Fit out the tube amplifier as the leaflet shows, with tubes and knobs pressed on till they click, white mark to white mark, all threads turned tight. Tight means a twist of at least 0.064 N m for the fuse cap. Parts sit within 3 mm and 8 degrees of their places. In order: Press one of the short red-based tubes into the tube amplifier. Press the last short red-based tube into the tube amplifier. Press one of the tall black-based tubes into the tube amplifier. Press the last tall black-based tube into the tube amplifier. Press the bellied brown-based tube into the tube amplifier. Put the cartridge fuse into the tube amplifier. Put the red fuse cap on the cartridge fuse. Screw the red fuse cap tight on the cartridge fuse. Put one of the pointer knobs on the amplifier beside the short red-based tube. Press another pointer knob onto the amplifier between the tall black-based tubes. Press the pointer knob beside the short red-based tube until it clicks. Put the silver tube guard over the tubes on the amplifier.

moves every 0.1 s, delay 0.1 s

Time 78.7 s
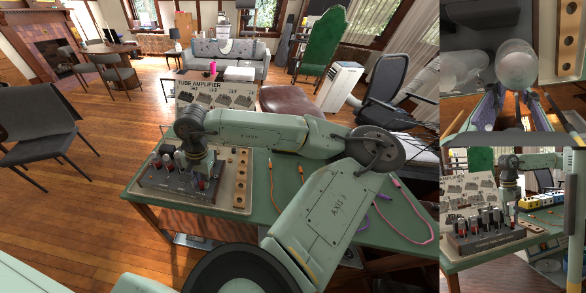C544 R485610320500600500597500475027e573557302

R499500500500450499500e499514507
R500500499500451499500e499501502
R500500499500454499500
R500500499500460500500
R500500500500470500487
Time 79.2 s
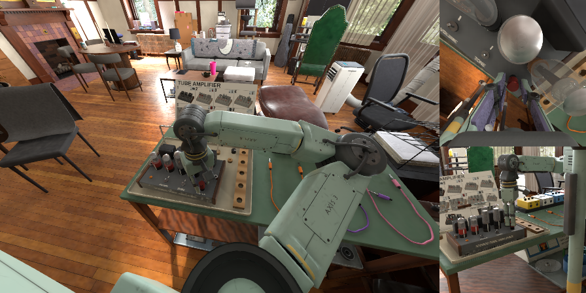C544 R485610320500600500582499557027e573563305

R500500501500485500500
R500500501500502500500
R500500501500518500500
R500500500500531500500e502484494
R500500500500542500500
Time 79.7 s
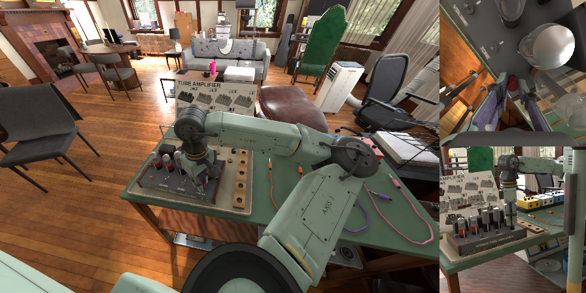C544 R485610320500600500571500570019e573566306

R500500500500547500494
R500500500500549500500
R500500500500549500500
R500500500500550500500
R499500500500549500500
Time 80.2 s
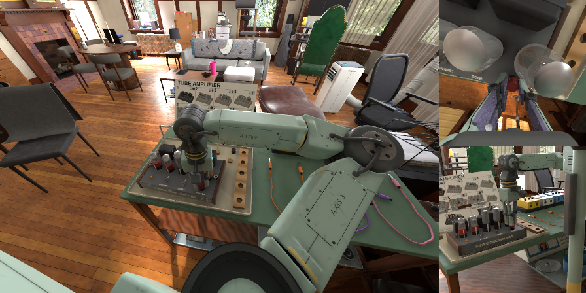C544 R485610320500600500600500497019e573555302

R499500500501549500500e499487495
R499500501501547500500e500495498
R499500501500540501500
R499500501500530501500
R499500501501515500500
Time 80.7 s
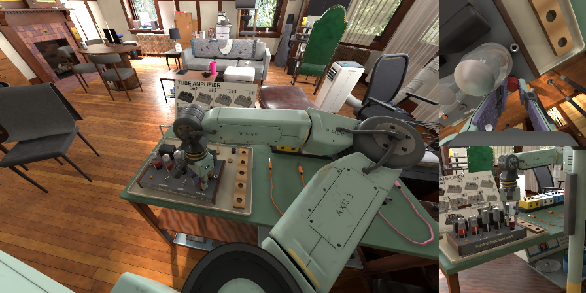C544 R485610320501600500566499425019e573548299

hold
hold
R500500500500500500500
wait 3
R500500500500500500510
R500500500500500500508
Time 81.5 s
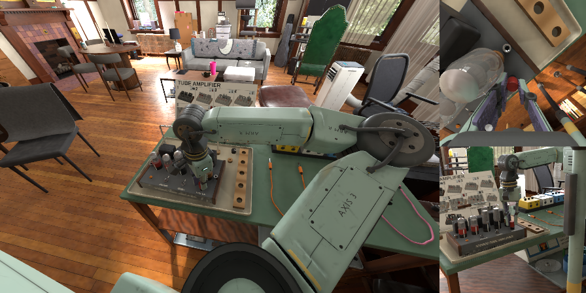C544 R485610320501600500555500417019e572546298

hold
hold
R500500500500499500500
R500500501500490500500
R499500501500478501500
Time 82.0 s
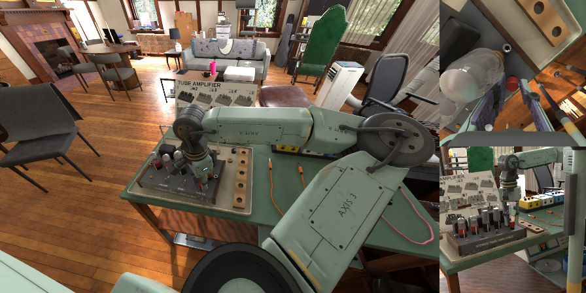C544 R485610320501600500555500417027e573546298

R499501501500466501500
R500501500500457500500
R500500500500452499500
R500500500500450499500
R500500500500451500500
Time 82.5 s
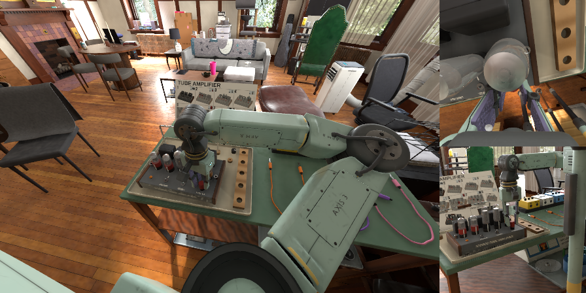C544 R485610320500600500593500464027e573555302

R500500500500450500500
R500500500500450500500e499513505
R499500499500450499500e498499502
R500500499500455499500
R500500499500462500487
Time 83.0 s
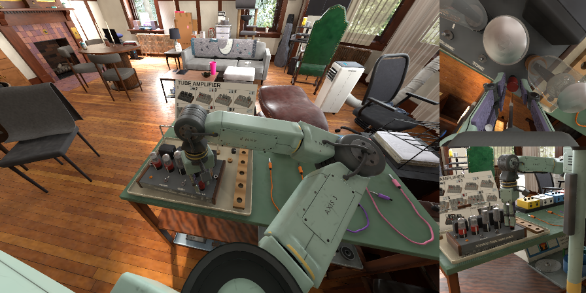C544 R485610320500600500588500548027e573563305

R500501500500475500500
R500500501500490500500e501501500
R500500501500507500500
R500500501500522500500
R500500501500535500500
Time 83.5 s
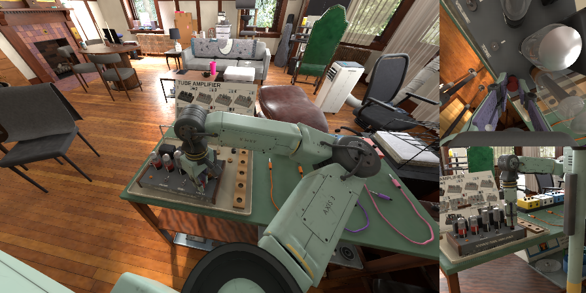C544 R485610320500600500567500574019e573565305

R500500501500544500500
R500500501500548500500
R500500501501550500500
R499500501501551500500
R499500501501551500500
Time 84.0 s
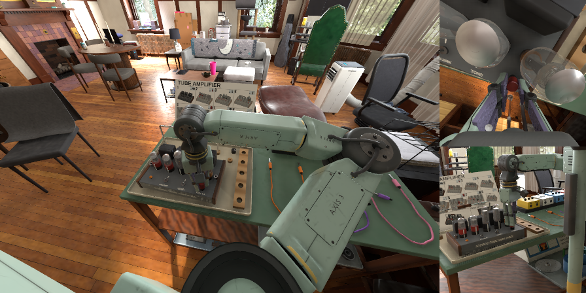C544 R485610320500600500599500511019e573556302

R500500501500550501500
R500500501501549501500e500494496
R499500501501544500500
R499500501500539500500e499496499
R499500501500526500500e500499500
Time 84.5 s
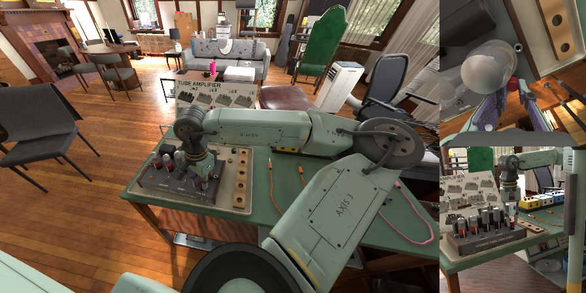C544 R485611320500600500573500432019e573549299

hold
hold
hold
R500500500
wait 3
R500500500500500500510
R500500500500500500508
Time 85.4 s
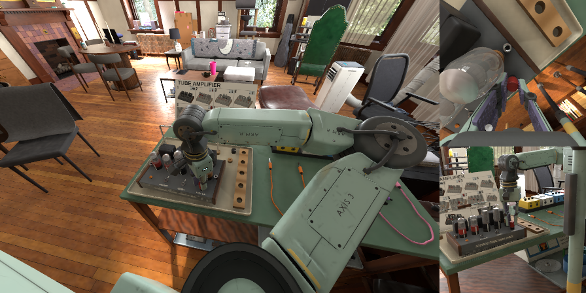C544 R485610320500600500556500417019e573549299

hold
hold
R500500500500498500500
R500500501500488500500
R500500501500475500500
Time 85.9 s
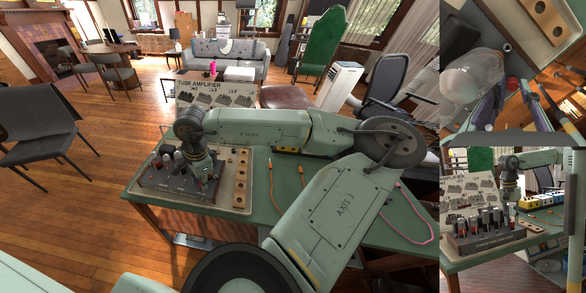C544 R485610320500600500557500418027e573549299

R499500501500462500500
R499500500500454500500
R500500500500452500500
R500500500500450500500
R500500500500450500500
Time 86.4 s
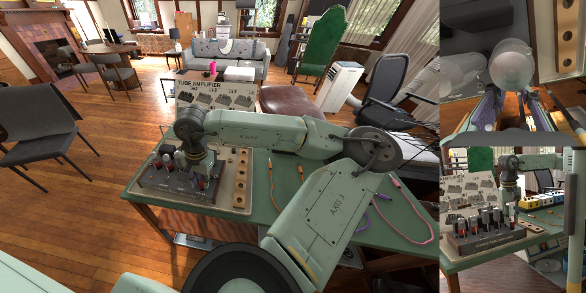C544 R485610320500600500595500468027e573558303

R500500500500451500500e497514506
R500500499500451499500e500500501
R500500499500452499500
R500500499500458500500e499508503
R499501500500465500486
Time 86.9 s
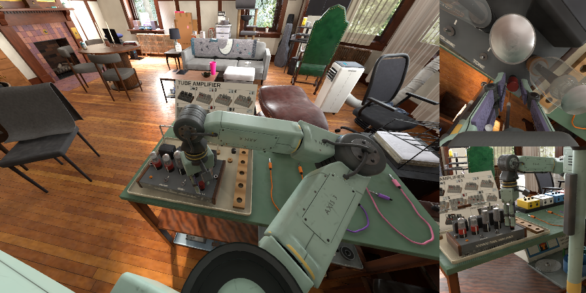C544 R485610320500600500585499552027e573564305

R500500501500479500500
R500500501500495500500
R500500501500511500500
R500500500500523500500
R500500500500535500500
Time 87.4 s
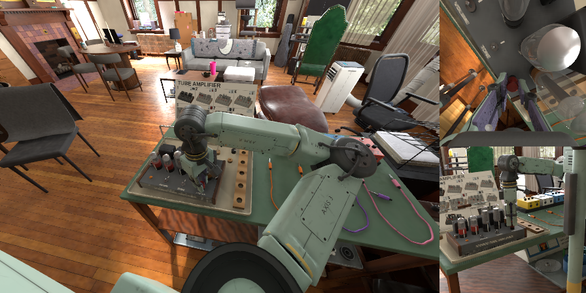C544 R485611320500600500568500573019e572566306

R500500500500542500500
R500500500500544500500
R500500500500545500500
R500500500501545500500
R499500500501544500500
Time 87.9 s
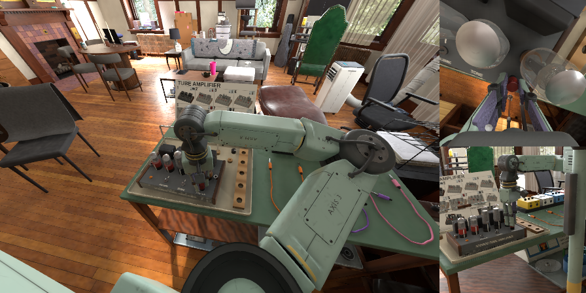C544 R485611320500600500599500512019e573558303

R499500500500539500500
R499500501500532500500
R499500501500527501500e499486493
R499500501500524501500
R499500501501523500500e500502501
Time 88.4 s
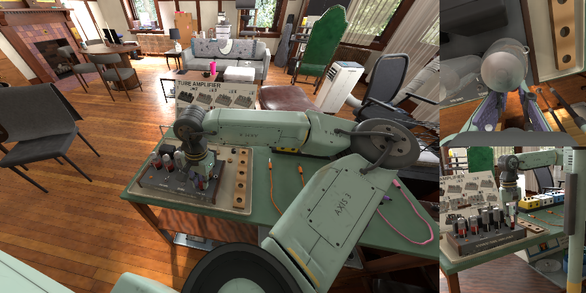C544 R485611320500600500586500450019e573550299

R499500501501523500500e501508504
R499500501500523500500
R499500501500522501500
R499500501500514500500
R499500501501506500500
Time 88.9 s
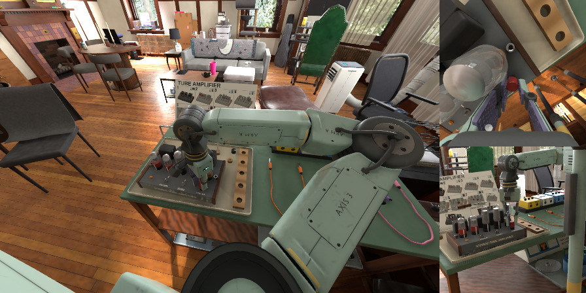C544 R485611320501600500560499420019e573549299

hold
hold
R499500501500500501510
R499500501500500501508
R500500501
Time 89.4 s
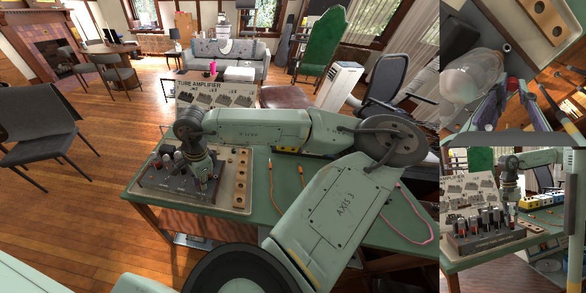C544 R485611320500600500555500417020e573548299

hold
R500498500
R500492500
R500484500
R500469500
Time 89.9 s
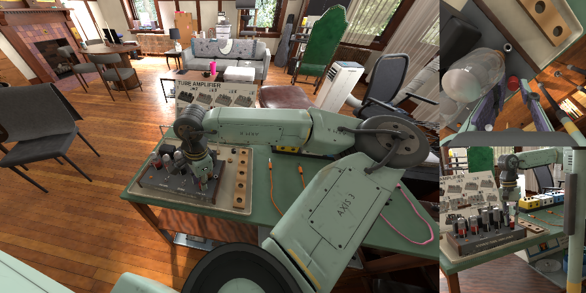C544 R485610320500600500555500417027e573548298

R500455500
R499446503500499500500
R499445508500497500500
R497456520499493500500
R496469533499490500507
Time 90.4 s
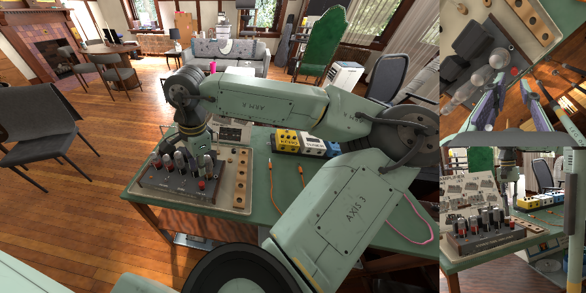C544 R485587321499600501557501418027e571540296

R494485546498487501500
R493495555498484501500
R493500560498482502500
R492501563499481502500
R492503561499482501500
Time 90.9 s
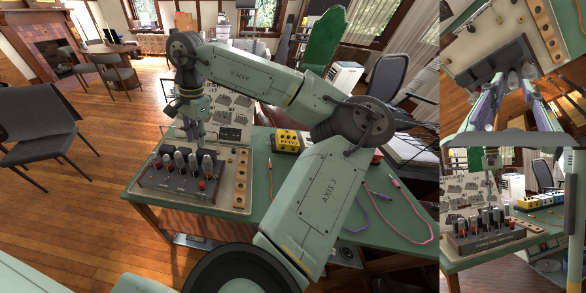C544 R482579345498600497575500434034e561543308

R492505561499482501500
R492511561499482501500
R493516561499482501500
R493521556499483500500
R494522547500486500500
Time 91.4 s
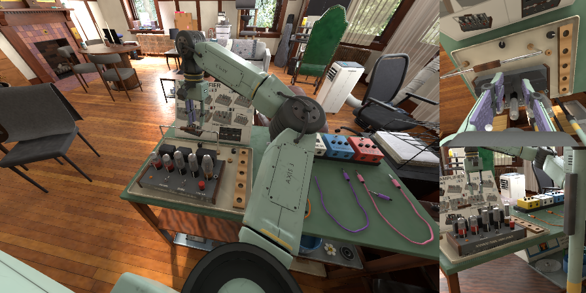C544 R478582376496600491592500460034e543550323

R496522534501489500500e476506510
R498520522501493500500e486499504
R499515511e494497501
R499509504
hold
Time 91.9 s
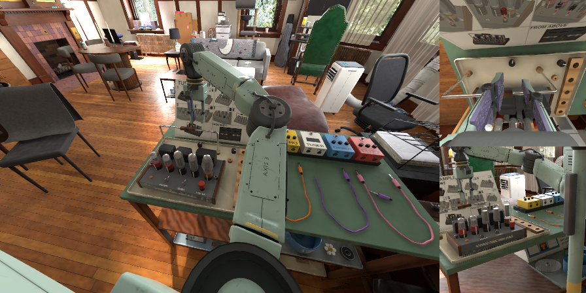C544 R476592391498599489597500476034e531552328

hold
hold
R500506499
R500514499
R499527498
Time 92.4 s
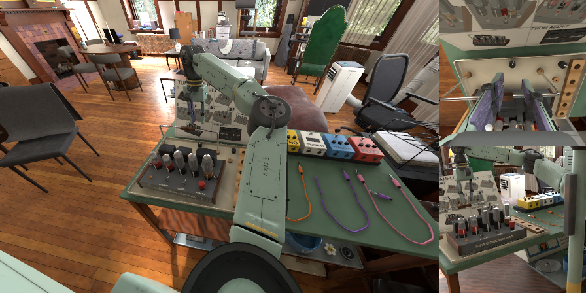C544 R476593391498599490597500476034e532553328

R499537497
R499545495
R499549495
R498548495
R499542496
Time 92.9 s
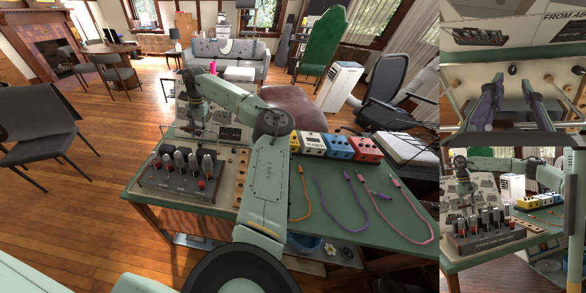C544 R475612389498599490597500476034e537562329

R499531497
R499521498500499501500
R500509499
hold
hold
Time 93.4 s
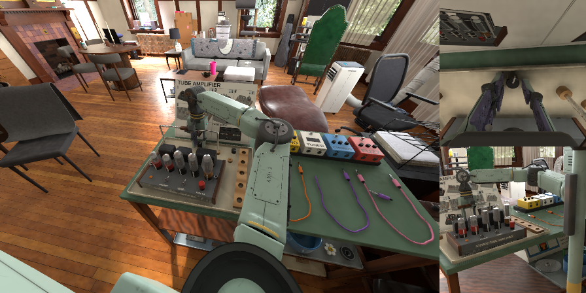C544 R475627388497599490597500477034e539569329

hold
R500499500
R500499500500501499475
hold
hold
hold
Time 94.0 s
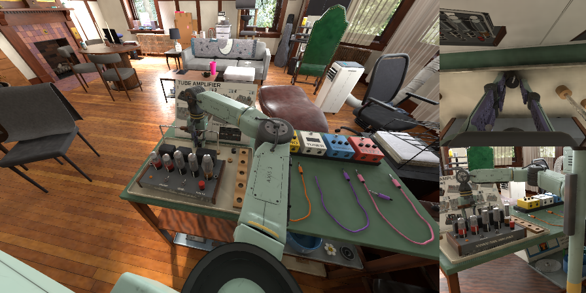C544 R475627388498599490597500476024e539569329

hold
hold
hold
hold
R500493501
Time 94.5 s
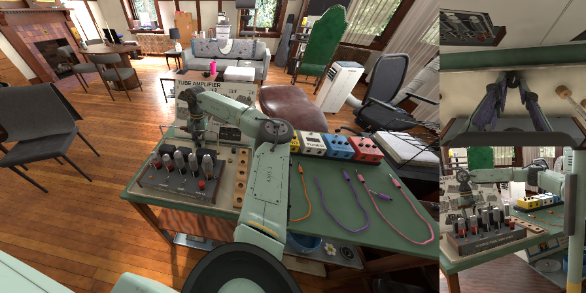C544 R475627388498599490597500476022e539569329

R500483502
R500467503
R500454504
R501443505
R501439506
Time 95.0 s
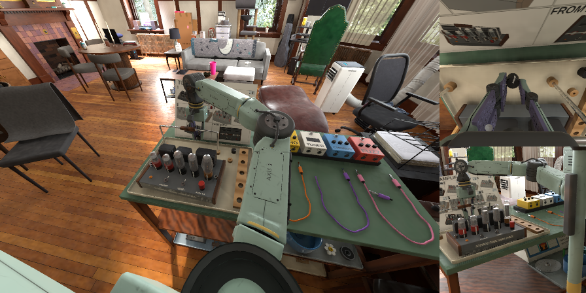C544 R475612390498599490597500476022e537563329

R501438506
R500442504
R499452497500499500500
R495465487500498500500
R490481473500496499500
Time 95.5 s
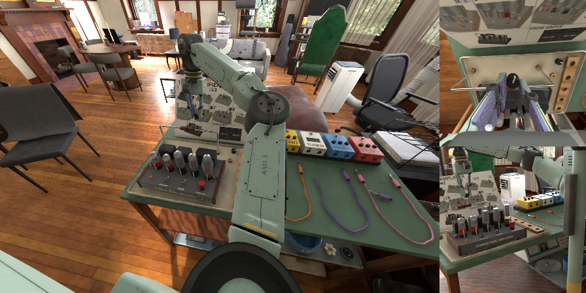C544 R475583390497599490597500477022e529549328

R485493461500494499500
R480499449500493500500
R478500443499492501500
R476500439499492501500
R476500439498492500500
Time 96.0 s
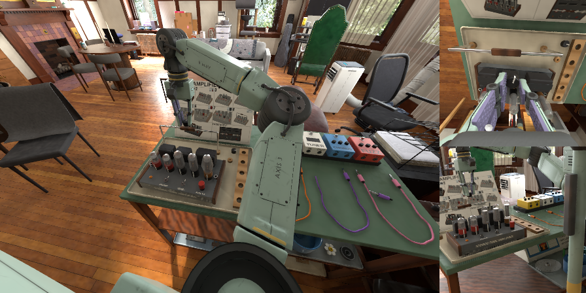C544 R466580367499600491599500488022e537545324

R475500439498492500500
R476502439499491500500e501494497
R478510443499492500500e501496498
R479520447499493501500
R483535459498495501500
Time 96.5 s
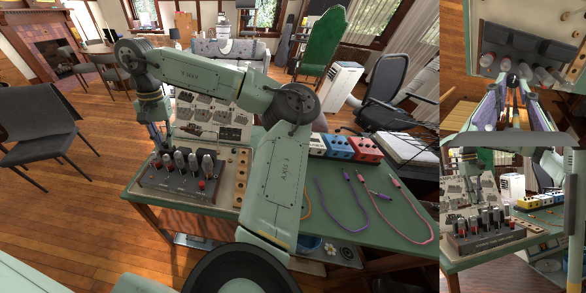C544 R454583337501600491600499502022e539543322

R489546472498496501500
R494553484
R497548494
R499537498500500500500
R500523500
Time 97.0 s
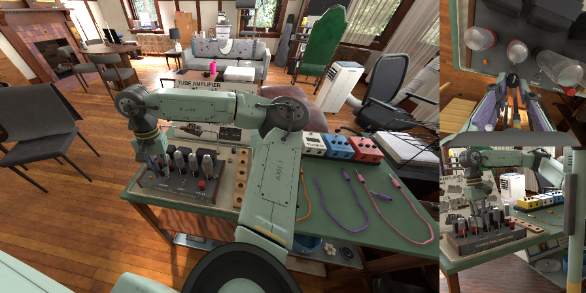C544 R450605327501599489600500507022e539551325

R500511500
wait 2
R500500500
hold
R500501500
R499503501
R499504501
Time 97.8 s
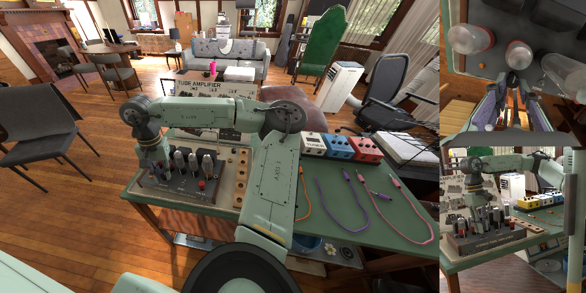C544 R450609327501599490600500507022e539554326

R499505500
R500506500
R500506500
R500505500
hold
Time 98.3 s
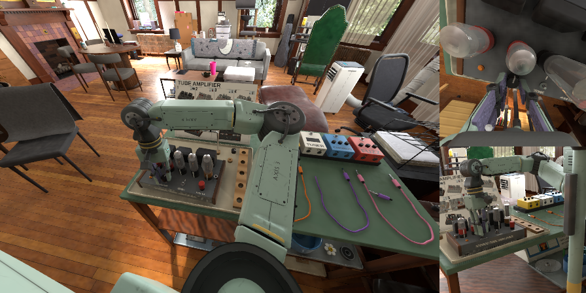C544 R450612327501599490600500507022e539555326

hold
hold
R500504500
R500508500
R500510500
R501513500
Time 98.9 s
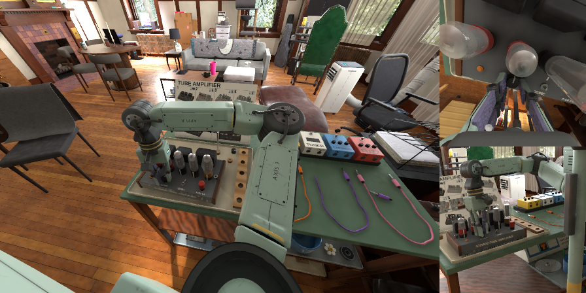C544 R450613327501600490600500507022e539556327

R500513500
R500511500
R500504500
R500497500
R500496500
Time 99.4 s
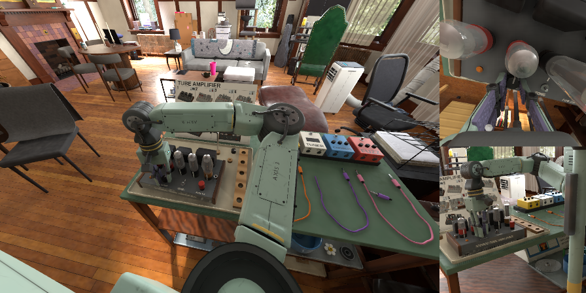C544 R450614327501600490600500507022e539556327

hold
hold
R500499499
hold
hold
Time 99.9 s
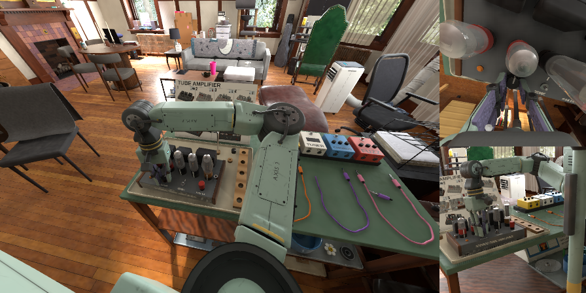C544 R450613327501600490600500507022e539556326

hold
R500501500
hold
R500500500
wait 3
R500500500500500500510
R500500500500500500508
hold
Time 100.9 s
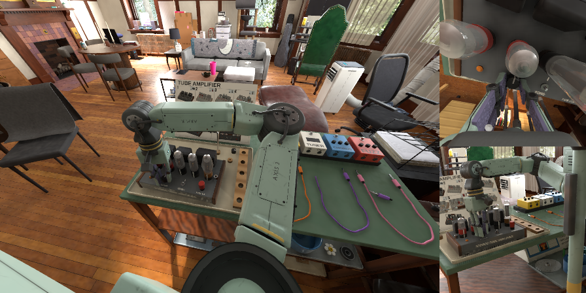C544 R450613327501599490600500507025e539556326

hold
R500497500
R500489500
R501476501
R502461502500501500500
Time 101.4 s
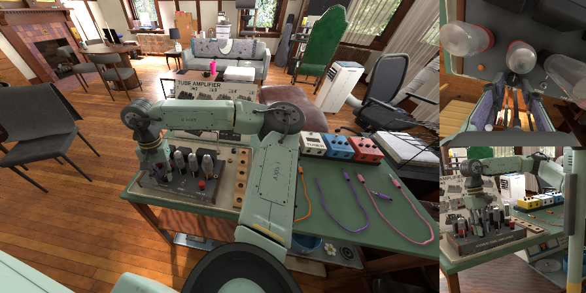C544 R450610327501599490600499507030e539555326

R507451503500504500500
R518445506501511500500
R531446511501520500500
R544456518501529500500
R553471524501535499506
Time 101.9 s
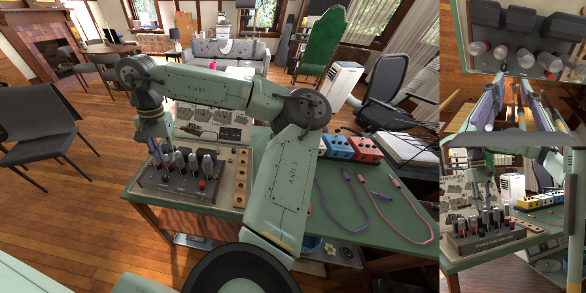C544 R459585330499600491599500487030e545544320

R557487529502539499500
R558498532502541499500e537491465
R556508535501542498500
R554519538501542498493e526507479
R551534541502541498500e522522490
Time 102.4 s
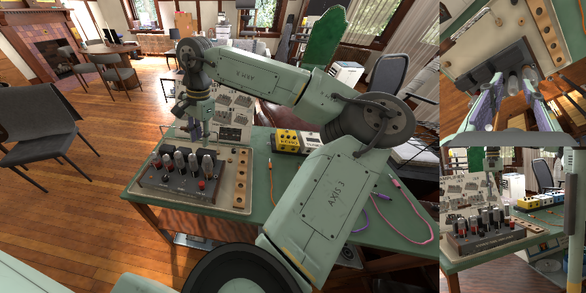C544 R487582346496600496567500426036e564539303

R550547544502541498500e518525495
R547554547501541497500
R543556547501540497500
R537556545501536497500
R528546537501528498500
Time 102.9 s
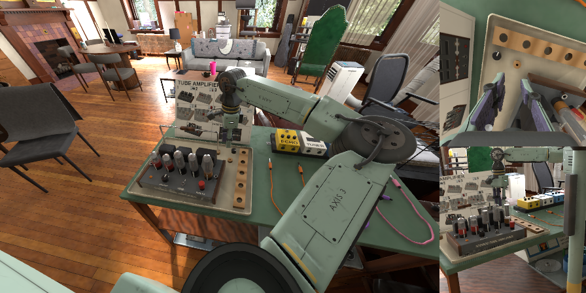C544 R511606369498600499502499400029e572550301

R519534527501519498500
R510520515501511499500
R503509507
hold
hold
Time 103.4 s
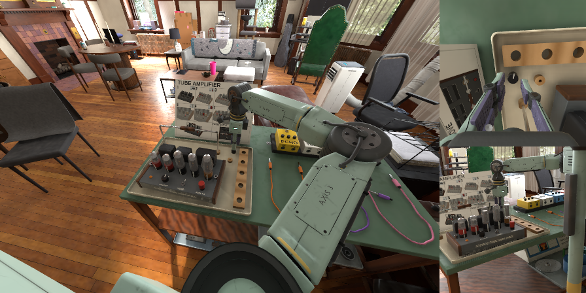C544 R519619378499600499477499403029e571556305

hold
hold
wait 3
R500504500
R500509500
R500515499
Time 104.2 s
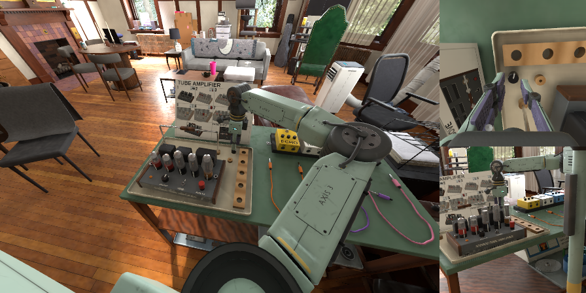C544 R519619379500600500477500403029e571556305

R500519499500501499500
R500518499
R499512500501500500480
hold
R500502500500500500500
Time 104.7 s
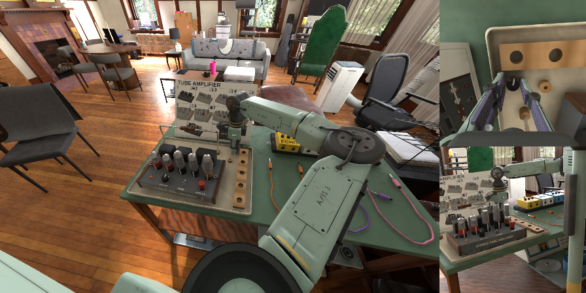C544 R518627378500600501477501403026e571559305

hold
hold
hold
hold
hold
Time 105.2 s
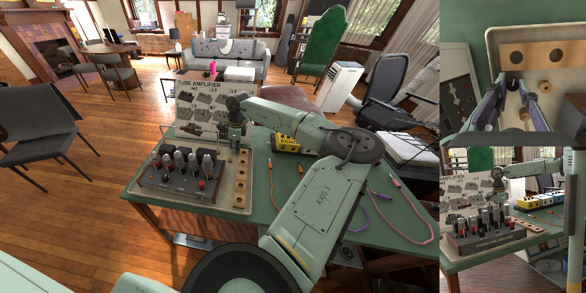C544 R518627378501600500476500403022e571559305

R499493499500499500500
R497484496500496500500
R489467488500489500500
R479454479500480500500
R468443467500469500500
